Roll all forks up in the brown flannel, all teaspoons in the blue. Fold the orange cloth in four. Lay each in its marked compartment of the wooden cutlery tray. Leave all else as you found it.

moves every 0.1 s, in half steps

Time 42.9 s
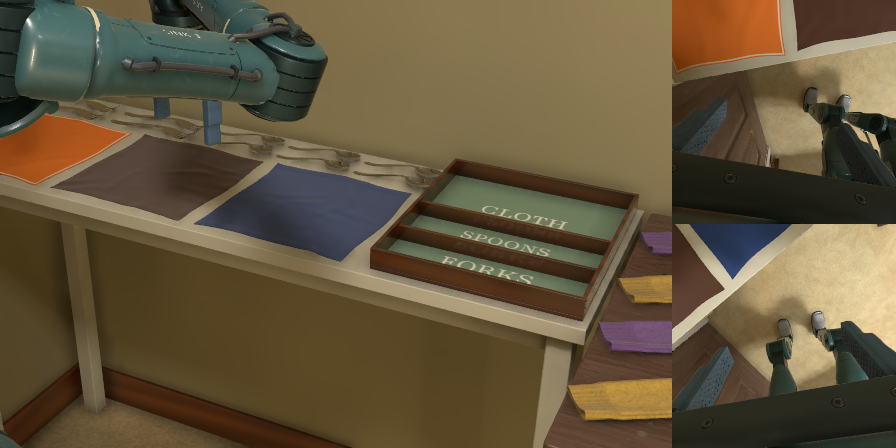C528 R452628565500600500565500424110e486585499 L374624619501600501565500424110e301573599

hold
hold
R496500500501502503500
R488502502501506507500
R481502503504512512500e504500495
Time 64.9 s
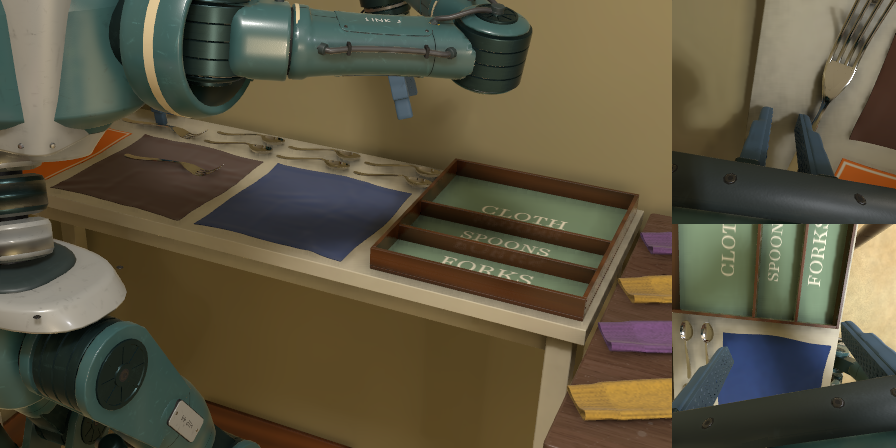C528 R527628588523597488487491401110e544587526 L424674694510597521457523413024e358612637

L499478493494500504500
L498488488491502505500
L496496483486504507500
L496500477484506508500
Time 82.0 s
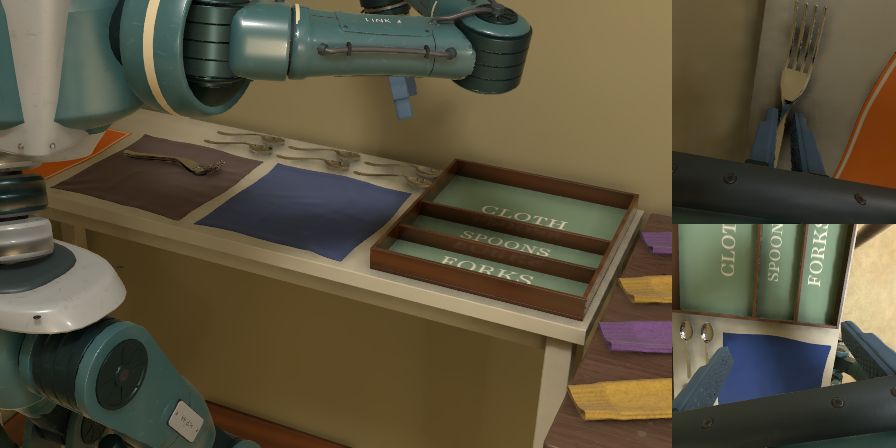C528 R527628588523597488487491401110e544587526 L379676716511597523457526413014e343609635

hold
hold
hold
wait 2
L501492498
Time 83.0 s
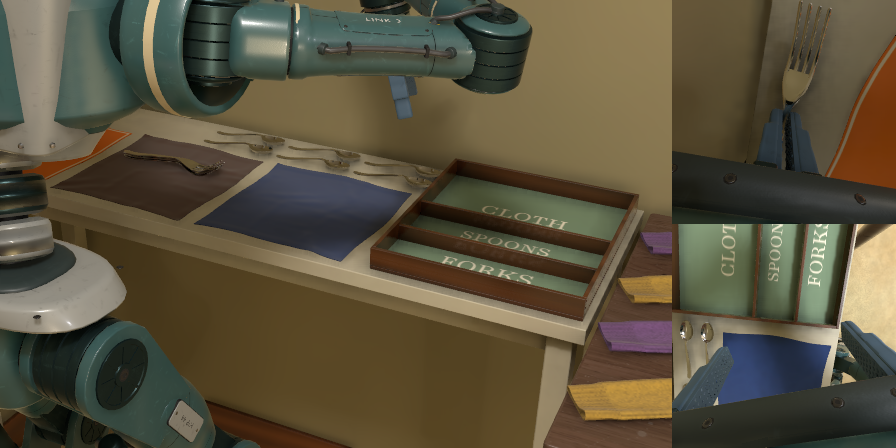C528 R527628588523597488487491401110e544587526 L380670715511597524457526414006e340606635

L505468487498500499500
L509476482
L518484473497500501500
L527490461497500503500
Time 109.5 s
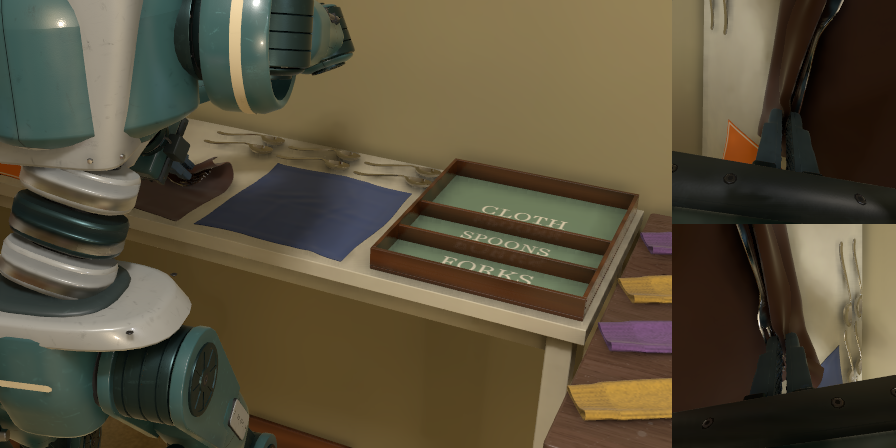C528 R441672626531571563531430564006e495606592 L413672641531572563469570436006e324620589

R497500492 L497502492
hold
hold
hold
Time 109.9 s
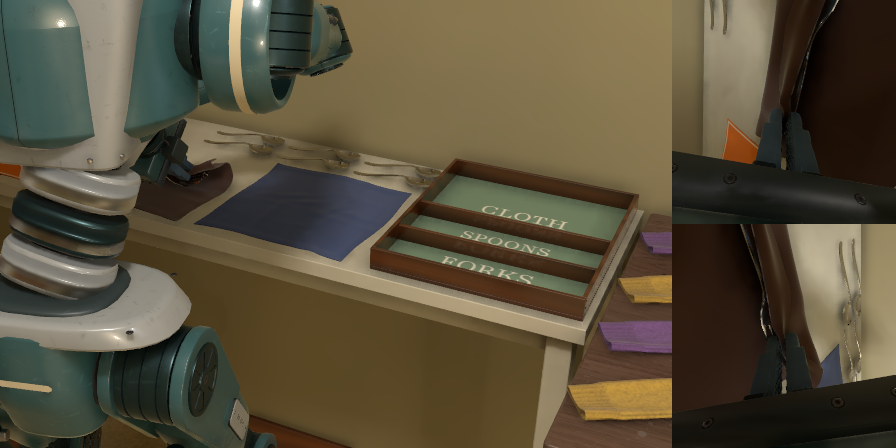C528 R441672626531571563531429564006e494606592 L413672641531571563469570436006e323620588

R500502500500500500505 L498500499500500500505
R501502498500500500516 L497500497500500500516
R499500497 L497500492
R498500495500500500505 L496500490500500500504
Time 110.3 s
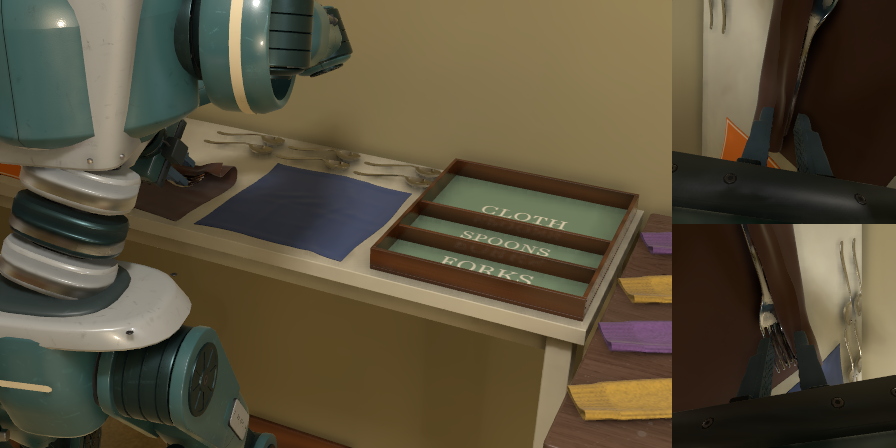C528 R441672625531571563531429564022e494606592 L412672640531571563469570436022e323620588

R496500490 L493500486
R493498486498500499500 L492500484500500500503
R489498480497500501500 L489500478497500501500
R488500478497500503505 L488500478495500502503
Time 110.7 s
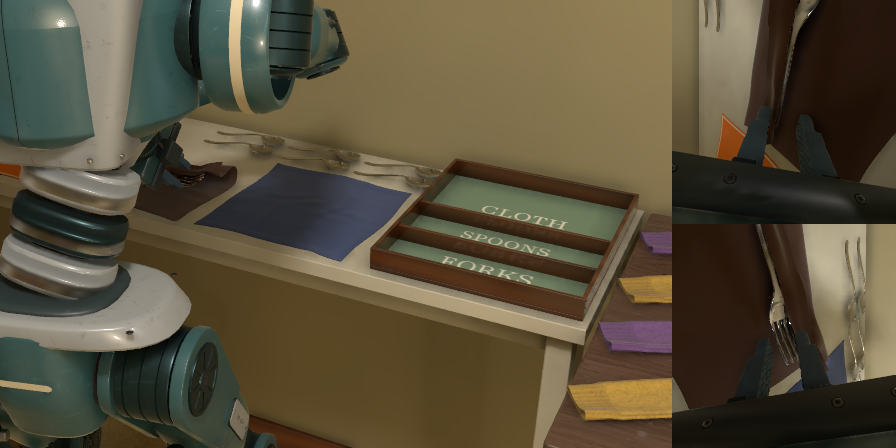C528 R439672621530572562532431565029e493607592 L410672635531572563469570435030e321620586

R491500479495500502500 L491498481495500502500
R493498484493500501505 L493498484494500504505
R495494491490500504500 L495494491491500505500
R497488497486500507505 L497490497486500507505
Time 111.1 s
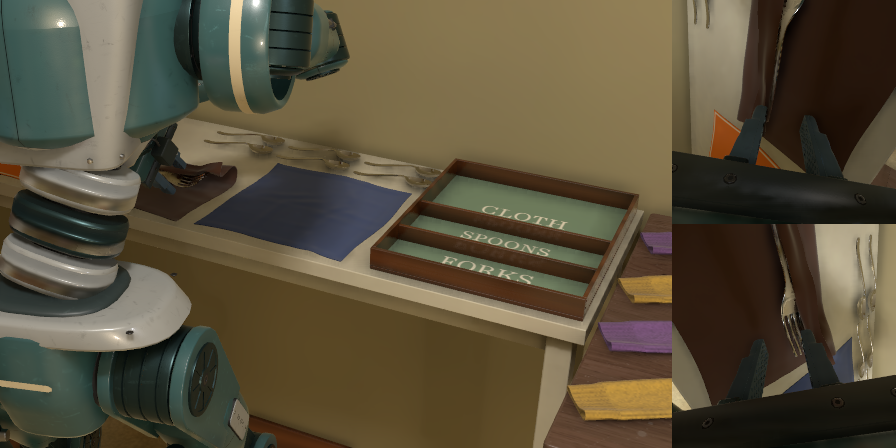C528 R437671618528577558533436569039e493607592 L408671633528576558467565431039e320618586

R501482498484500508500 L500482500481500509500
R501478498478500511505e524476504 L500478500478500511505
R500478500476500512500e525478502 L500478500478500512500
R499478502476500512506 L500478500476500512506
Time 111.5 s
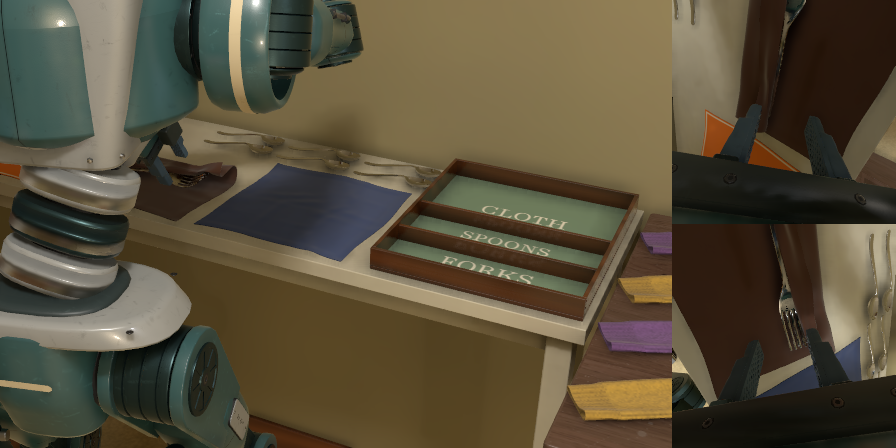C528 R437666618521587544538451578049e499603592 L408666632521587545462549422049e323615591

R503482503476500512500 L503482503476500512500
R505486509475500514507 L505486509475500514506
R507488514473500513500 L507486516472500515500
R509488519471500512506 L509486521471500514507
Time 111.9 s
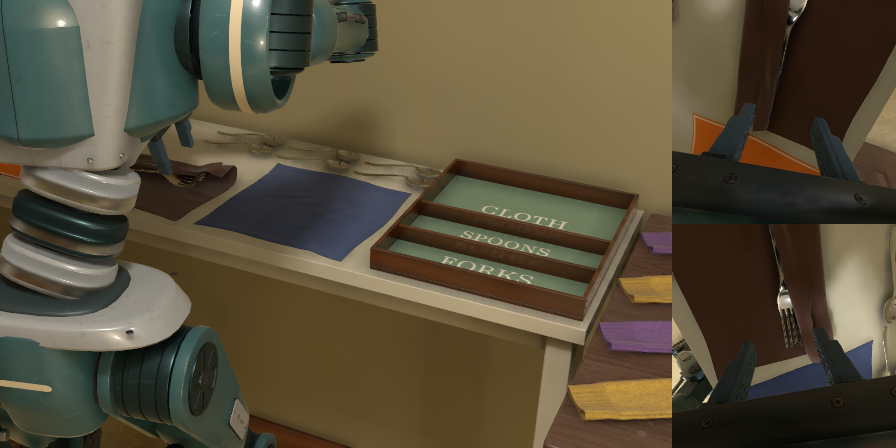C528 R439663620513596526542471586062e504602591 L410663635512596526458528414061e329612599

R511490522473500513500 L511488522473500513500
R511492522475502514506 L511490520476500512506
R508494516481500509500 L508492516481500509500
R504494510489500506500 L504496510489500506500
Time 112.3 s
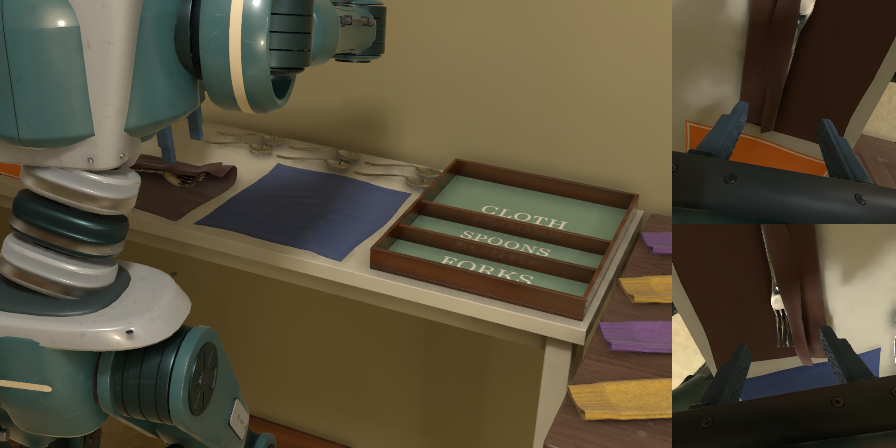C528 R441661625504599509543490590070e507601590 L412661639505599509457510411070e338609605

R502496505 L502498505495500502500
hold
hold
hold
R502504505497500501503 L502504505499500502503
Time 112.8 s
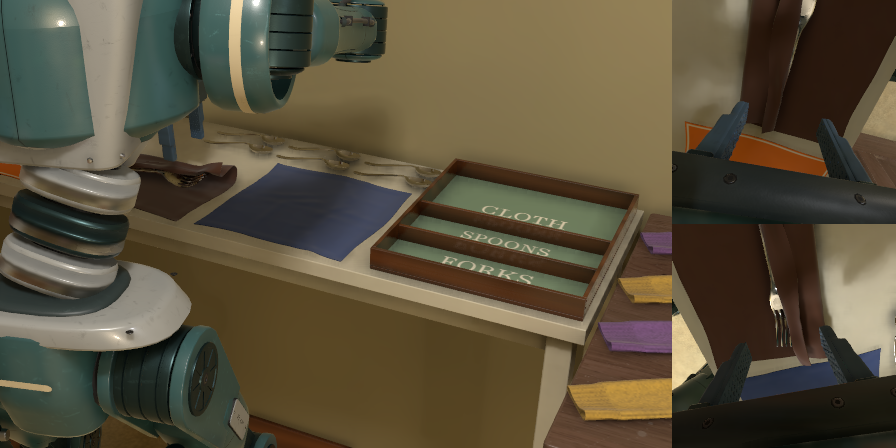C528 R441661625504600508544491590070e508601590 L412661639504600508457509410070e340609606

R502508512495500502507 L504508510497500503506
R503514519492500503500 L508512516492500503500
R504518521490500503503 L509516519491500505504
R505518519492500503500 L508518516492500503500
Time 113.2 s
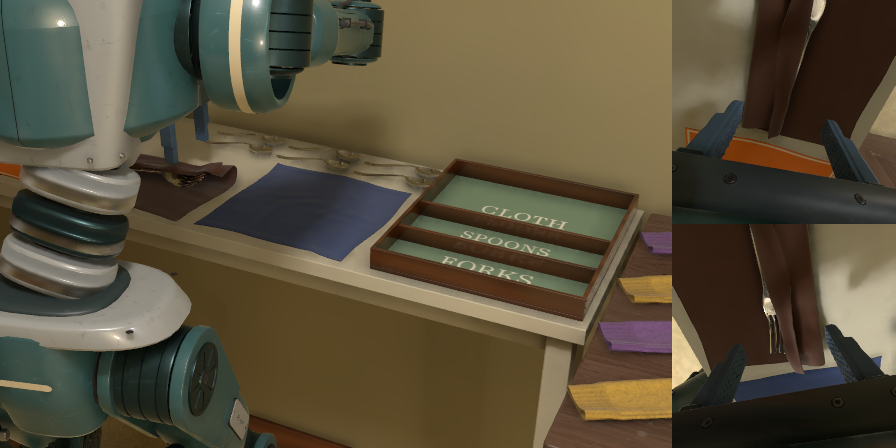C528 R442664629502600503544497590080e506602590 L413663642501600503456503410080e345610608

R502520516494500504500 L505520513495500502500
R503522510 L503524508
R502526505 L502526505
R501530503 L503528503500500500500
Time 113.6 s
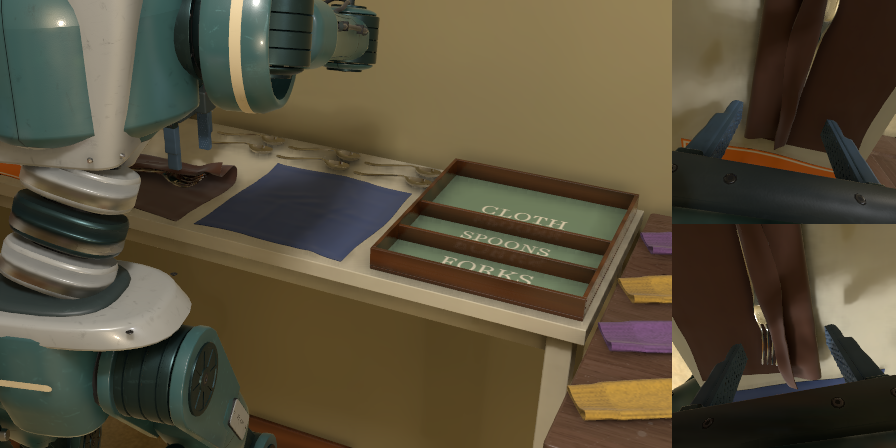C528 R442669631500600500544500590080e505605590 L414668644500600500456500410080e348611608

R499532502 L501532503
R502530501 L500532500
R502528501 L500528500
R500522500 L502522501e504502502
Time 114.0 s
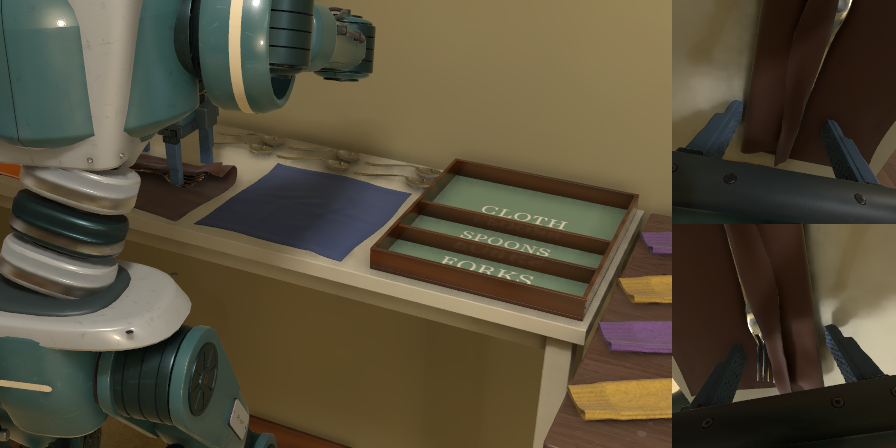C528 R442675631500600500544500590080e503608589 L414675645500600500456500410080e349614607

R500514500 L502514501
R500506500 L499506502
L500502500
hold
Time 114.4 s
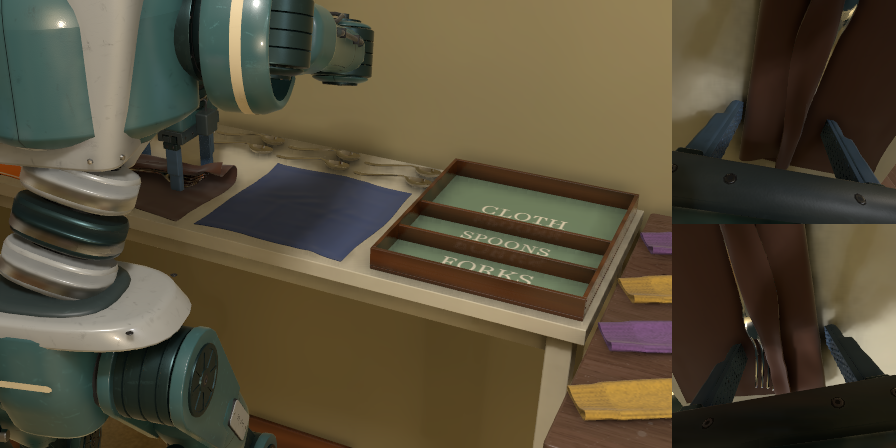C528 R442677631500600500544500590080e503609589 L415677645500600500456500410080e349614608

hold
R500500500500500500497 L500500500500500500497
R499500502
L501500503500500500497
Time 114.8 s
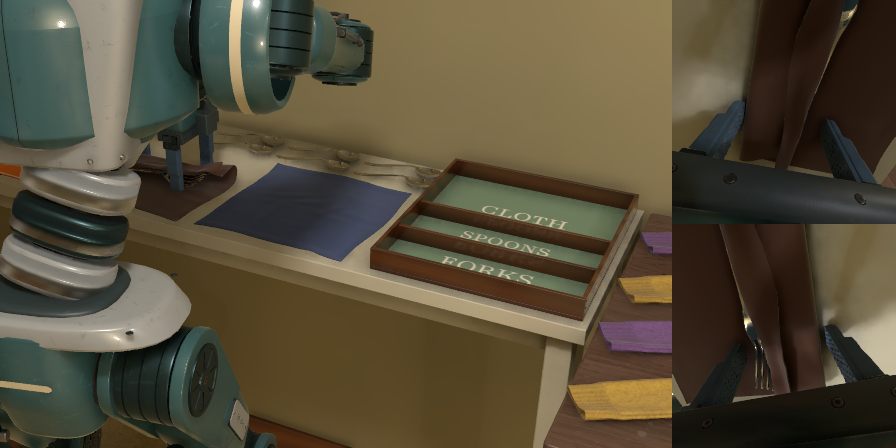C528 R442677632500600500544500590080e503609589 L415677645500600500456500410076e349614608

L501500503500500500497
R502500501500500500497
hold
R502500501500500500497 L500500500500500500497
